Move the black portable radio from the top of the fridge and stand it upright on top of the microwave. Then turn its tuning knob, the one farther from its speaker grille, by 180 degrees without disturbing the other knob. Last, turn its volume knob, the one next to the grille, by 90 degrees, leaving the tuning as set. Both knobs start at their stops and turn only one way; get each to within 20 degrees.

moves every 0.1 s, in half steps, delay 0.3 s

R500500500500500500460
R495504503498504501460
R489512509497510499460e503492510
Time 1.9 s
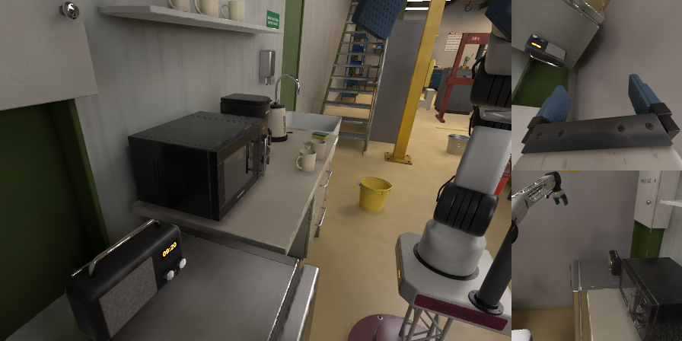C525 R527504300467594489538502408094e643521409

R475526521495520499500e507478519
R458542534491532501460e509468527
R442556548487542501460e506480529
R431568557482550501472e497504527
R427570562482552501500e493520523
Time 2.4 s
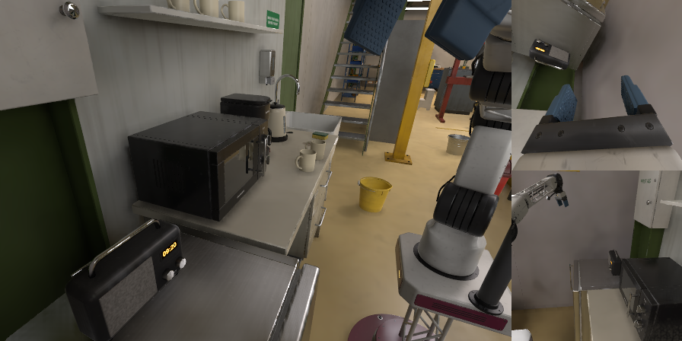C525 R523508304466593489528499404065e644519411

R426572564482552501500e489526520
R426572564483552503500e488528519
R428572563481550504500e487528517
R428570563480550502500e484528516
R427570566480550502500e480528514
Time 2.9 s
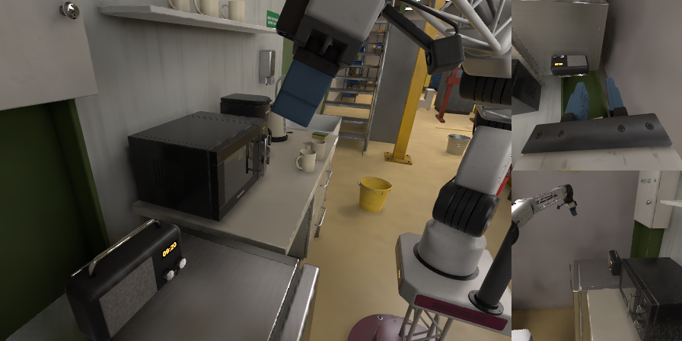C525 R505526319461592492483484403030e643520417

R426572564480548502500e479528512
R426572564480548505500e478528510
R426570564480550505500e479506512
R426572564477550504500e477498511
R427572562475550505500e473512509
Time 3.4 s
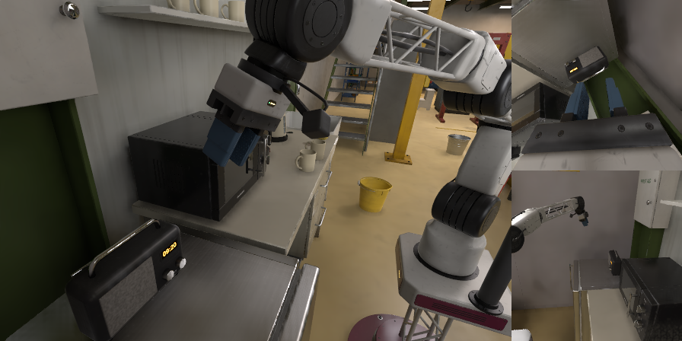C525 R486545336455589494444467424030e639527421

R426574560475552505500e469528507
R426574560474554506500
R427576557471556506500e464510505
R426578555469560507500e460510503
R427578550466564509500e459528501
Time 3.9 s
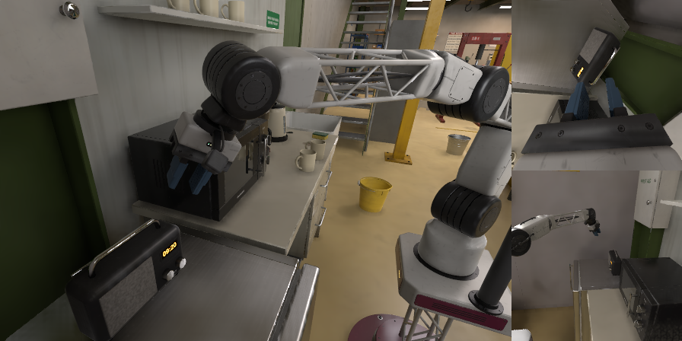C525 R466564353450586498419452467030e631531424

R432576542467558508500
R440568533472548507500
R456554519482530506500
R472538507
R484518505498504501500
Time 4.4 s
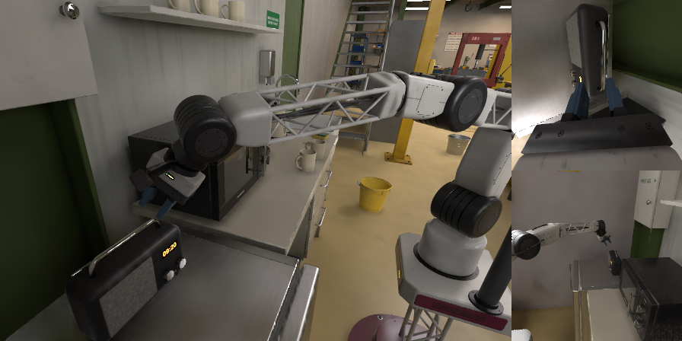C525 R447584366444583501420446526030e621537424

hold
hold
hold
hold
R491508501
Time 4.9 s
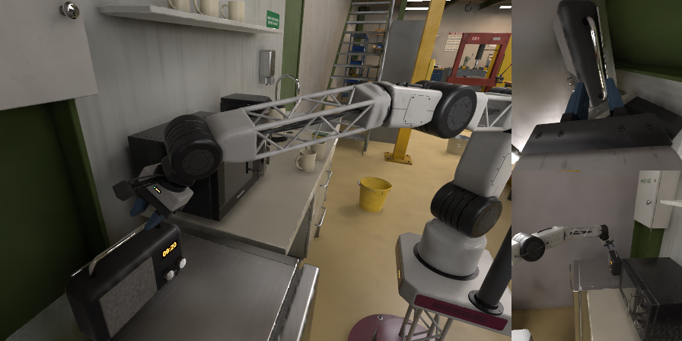C525 R442591368443582502424447538030e615541424

R480520502
R464540502e468526493
R454552504500498500500e457534490
R454558504
R463546503
R475538501
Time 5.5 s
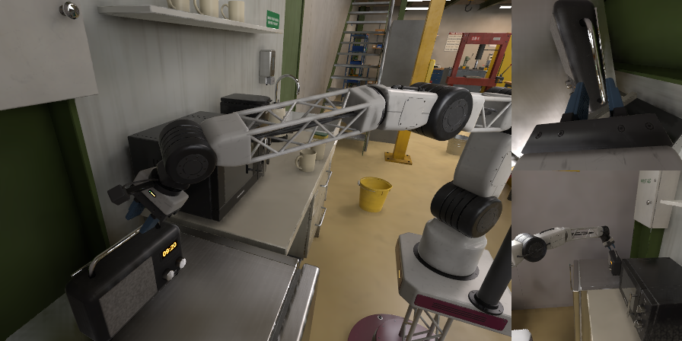C525 R438595368443582502424446537030e612544423

R481526500
hold
R497504499
hold
hold
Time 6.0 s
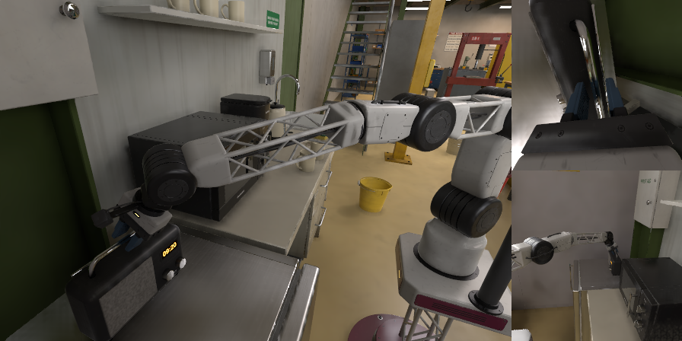C525 R429607369443582502424447537030e603550421

R500500500500500500470
hold
hold
hold
hold
hold
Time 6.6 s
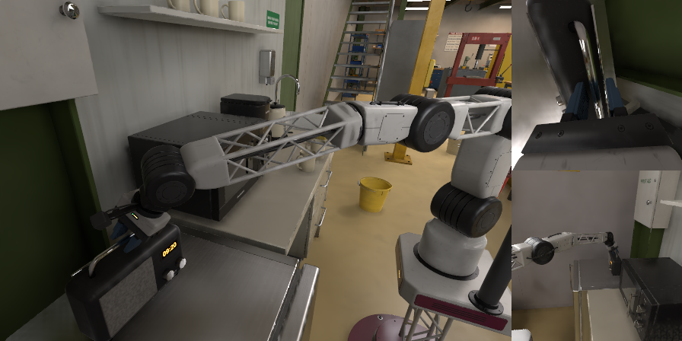C525 R428607369443582502424447537030e603550421

R501492502
R501480502
R499452503
R499418503e506478503
R504390507e510472506
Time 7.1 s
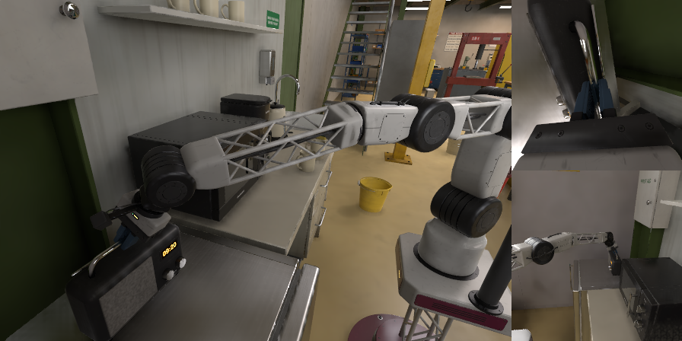C525 R428607369443582502424447537012e603550421

R507378512e514466508
R507376519
R507380524
R509382532
R513386539e517466518
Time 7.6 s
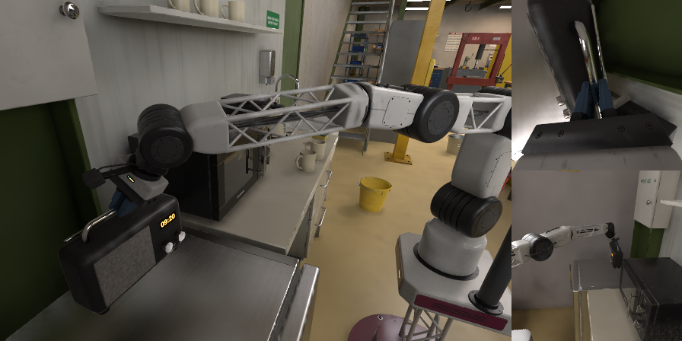C525 R429585371444583502423447537012e604544422

R516390546501498502500
R518392554
R520402565499498503500
R522412573e527472530
R526416580499498503500
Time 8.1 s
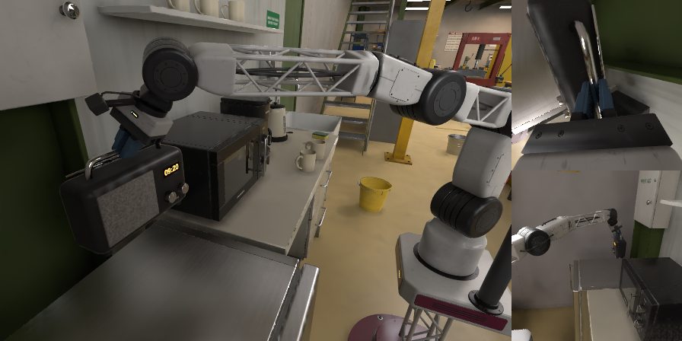C525 R432556381444583502423447536012e608534426

R526426587500498500500
R529434592
R531444600500498500500e538480538
R533456604e540488537
R532462606501498502500
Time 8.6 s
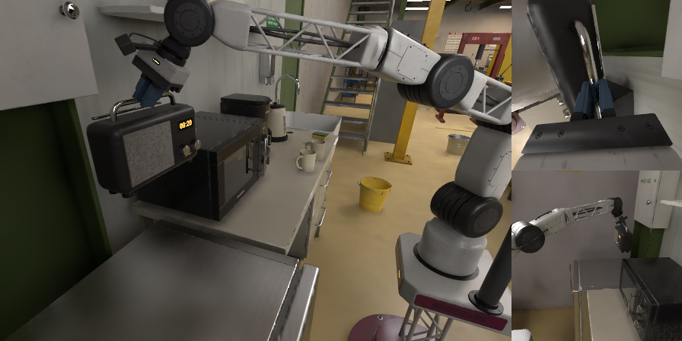C525 R438535401444583500423447534012e615525435

R532470606
R533478608
R534484610500500500500e540496532
R534488610
R534494610
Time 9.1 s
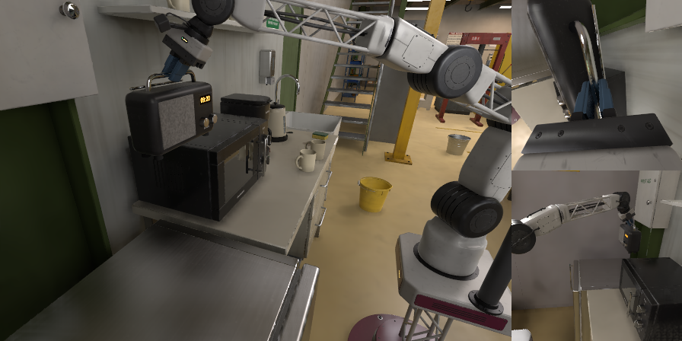C525 R447526429443582499422446533012e626520444

R534500610500500500500
R536502609e534502526
R536508609500500500500e530508524
R533508604e527506521
R529508597
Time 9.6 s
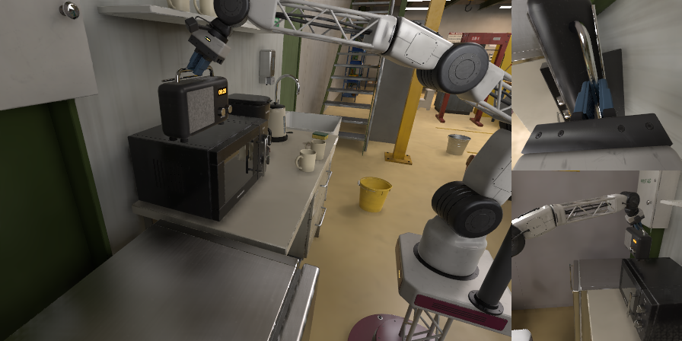C525 R456526458443582498422447532012e636518452

R525510578
R518504554
R509500527
R503498510
hold
